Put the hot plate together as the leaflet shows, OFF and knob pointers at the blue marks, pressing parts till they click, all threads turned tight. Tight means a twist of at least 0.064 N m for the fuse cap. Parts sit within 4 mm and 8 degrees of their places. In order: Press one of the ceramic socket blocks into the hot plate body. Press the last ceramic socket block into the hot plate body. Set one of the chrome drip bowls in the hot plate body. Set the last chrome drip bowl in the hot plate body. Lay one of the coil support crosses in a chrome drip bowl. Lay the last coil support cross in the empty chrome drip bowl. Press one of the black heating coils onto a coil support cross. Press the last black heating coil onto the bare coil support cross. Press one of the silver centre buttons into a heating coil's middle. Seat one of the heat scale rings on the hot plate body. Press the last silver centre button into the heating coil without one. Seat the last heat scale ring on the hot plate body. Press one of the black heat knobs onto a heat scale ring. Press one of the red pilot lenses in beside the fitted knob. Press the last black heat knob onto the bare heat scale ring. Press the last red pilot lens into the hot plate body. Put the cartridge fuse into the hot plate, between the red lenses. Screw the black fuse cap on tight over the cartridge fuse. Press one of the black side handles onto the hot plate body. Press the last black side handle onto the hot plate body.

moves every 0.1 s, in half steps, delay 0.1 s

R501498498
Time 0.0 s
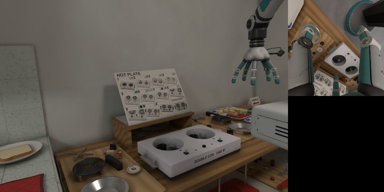C510 R630527471500600500406500466158t500410647i585472647m553573647r447573647l415472647e625417381

R501504498
R501516498e500516500
R501530498e501534498
R501542498e500542500
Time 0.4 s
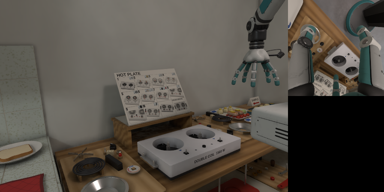C510 R630531471500600500406500466158t500410647i585472647m553573647r447573647l415472647e625421381

R501548498e501542503
R501546498e501542503
R501540498e500540500
R501536498e500540500
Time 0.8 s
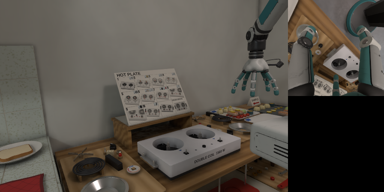C510 R630541471500600500406500466158t500410647i585472647m553573647r447573647l415472647e625430382

R501536498e501540498
R501536498e499540497
R502528497e500538496
R502514497e500526493
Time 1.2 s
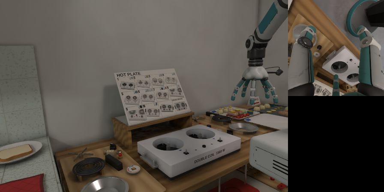C510 R630550471500600500406500466158t500410647i585472647m553573647r447573647l415472647e625439381

R503502499
hold
hold
hold
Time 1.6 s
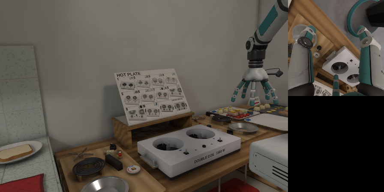C510 R630550471500600500406500466158t500410647i585472647m553573647r447573647l415472647e625440381

hold
Rt500497499i503499499m502502499r498502499l497499499
Rt500489493i511497494m507509494r493509494l489497494
Rt500480487i520494488m512517488r488517488l480494488
Rt500477483i523493484m514520484r486520484l477493484
Rt500483487i518494487m511515487r489515487l482494487
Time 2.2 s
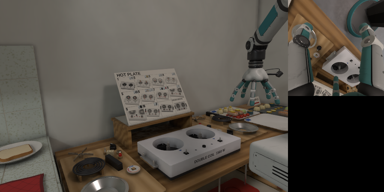C510 R630550471500600500406500466158t500395638i599468639m561584640r439584640l401468639e625440381

hold
hold
hold
Rt500500499i500500499l500500499
B501497501
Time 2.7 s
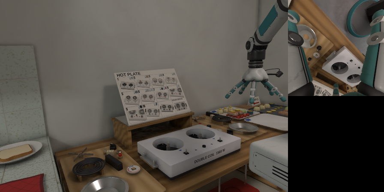C510 R630550471500600500406500466158t500383627i613464629m569595629r431595629l387464629e625440381

B503489503
B506479506
B510469508
B512460511
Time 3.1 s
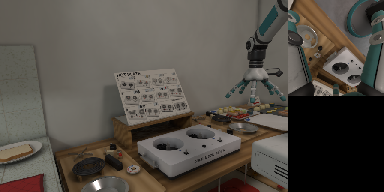C510 R635550476500600500407500464158t500383627i611464630m569595629r431595629l389464630e632440386

B514452513
B516447515
B518442516
B519439517
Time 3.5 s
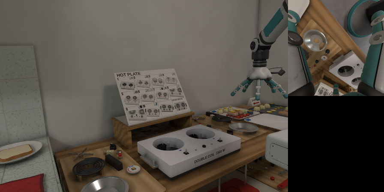C510 R648550491500600500408500460158t500383627i611464630m569595629r431595629l389464630e649440401

B520438517
B520438517
B519439517
B517443516
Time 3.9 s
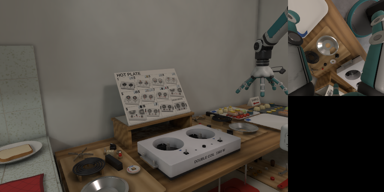C510 R663550510500600500411500455158t500383627i611464630m569595629r431595629l389464630e668440420

B516448514
B514454512
R498498496 B511462511
B509471508
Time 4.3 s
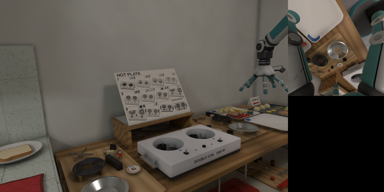C510 R673550523500600500412500452158t500383627i611464630m569595629r431595629l389464630e683440434

B506480505
B503490503
hold
hold
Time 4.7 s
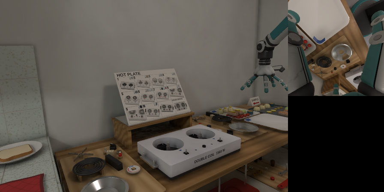C510 R677550528500600500413500451158t500383627i611464630m569595629r431595629l389464630e686440438

hold
hold
R502500501t500501500i499500500l501500500
R493504508500504500500t500504504i496501503m498497503r502497503l504501503
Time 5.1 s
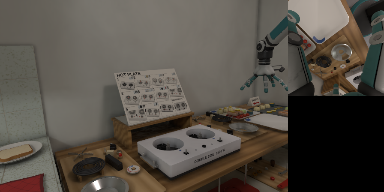C510 R676550528500600500413500451158t500384627i611464630m569595629r431595629l389464630e686440439

R484510516500510500500t500507506i492502504m495494504r505494504l508502504
R473516526500516500500t500510508i491503506m493491506r507491506l509503506
R465522535500524500500t500511509i489504508m494491507r506491507l511504508
R457526542502532501500t500511509i489504508m494492507r506492507l511504508
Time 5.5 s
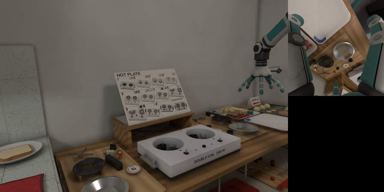C510 R672553533500600499409500460158t500392634i602467635m564588635r436588635l398467635e684443446

R454530547502538501500t500510508i489504508m494491508r506491508l511504508
R451530548502544501500t500510506i489503507m493491507r507491507l511504507
R453530549502548501500t500511506i489503506m493490507r507490507l511503506
R453530549502548501500t500510503i488504503m493490504r507490504l511503503
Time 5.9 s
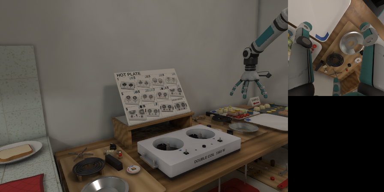C510 R659561545500600500400500495158t500407645i588471645m556577644r444577644l412472645e679449458

R454528547500550500500t500508502i489504502m493490503r507490503l511503502
R455528545502550501500t500506500i491503500m494492501r506492501l510503500
R456528544502550501500i492503500m494493500r506493500l509503500
R456526544502550501500t500504500i491503500m494492500r506492500l509503500
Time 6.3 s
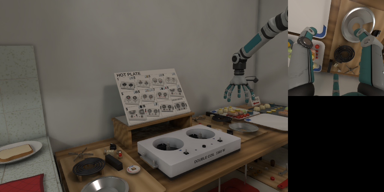C510 R649567556500600500406501533148t500416647i575476647m547565647r453565647l425476647e673458469

R456526544502550501500t500506500i490503500m494492500r506492500l510503500
R456528544502550501500t500508500i489503500m494491500r506491500l511504500
R455530545502550501500t500510500i489503500m493491500r507491500l511504500
R454530547502548501500t500510500i489504500m493491500r507491500l511504500
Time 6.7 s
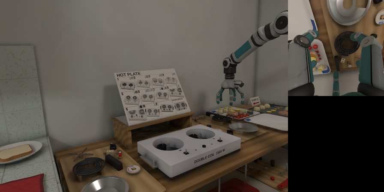C510 R640573565501600500422501563128t500423647i564479647m541556647r459556647l436479647e667469478

R453530549502546501500t500509500i489504500m493491500r507491500l511503500
R453532549502544501500t500509500i489504500m493490500r507490500l511503500
R454532547502540501500t500509500i489504500m493490500r507490500l511504500
R460530541502532501500t500510500i489503500m493490500r507490500l511504500
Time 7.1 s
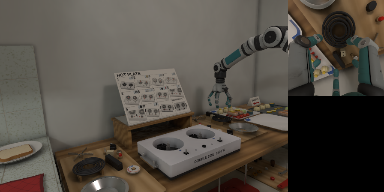C510 R629581576501600500449500586102t500435647i551483647m533545647r467545647l449483647e661485487

R465528535502526501500t500510500i489503500m493490500r507490500l511504500
R472526528502518501500t500509500i488504500m493490500r507490500l511504500
R482524519501510503500t500510500i488504500m493490500r507490500l512504500
R492520509t500510500i488504500m493491500r507491500l512504500
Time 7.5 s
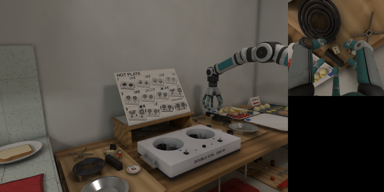C510 R621587584501600500465500594075t500447647i538488647m524534647r476534647l462488647e657500492

R499516502500502500500t500511500i489504500m493491500r507491500l511503500
R501514498t500511500i494502500m497495500r503495500l505502500
R501510498t500511500i496501500m497495500r503495500l504501500
Rt500511500
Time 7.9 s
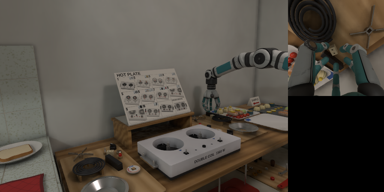C510 R620591585500600500467500594051t500461647i527491647m518525647r482525647l472491647e657503493

Rt500508499i498500499m499499499r501499499l502500499
Rt500509496i487504494m491488494r509488494l513504494
Rt500501500i499500500m499499500r501499500l501500500
Rt500501501i501500501m501501501r499501501l499500501
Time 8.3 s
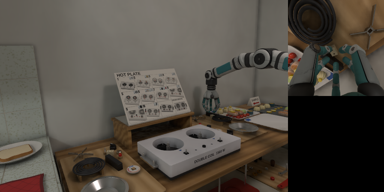C510 R620591585500600500466500594031t500473645i520493644m512517644r488517644l480493644e657503493

Rt500507498i492503496m495494496r505494496l508503496
Rt500500501i503499501m502502501r498502501l497499501
R502496497t500499500i502500500m501501500r499501500l498500500
Rt500497502i508498503m504506503r496506503l493498503
